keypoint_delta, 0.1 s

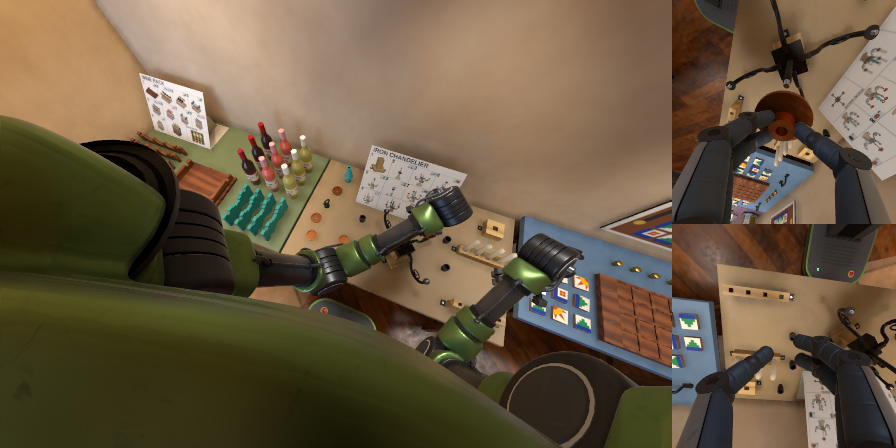R 509 687 128, -3 100 1, -98 -3 18, 22, tips 0 -20 146, 12 19 146, -12 19 146. L 313 678 311, 20 98 -7, 6 6 100, 20, tips 0 18 144, 12 -18 146, -12 -19 146. Base. Camera 1828, 0 91 42, 100 0 0

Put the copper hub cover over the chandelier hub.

R500500500505500499496500501t500499500i500500500m500500500 L485502500497499485499500515t500480492i500517494m500519493 B500500500
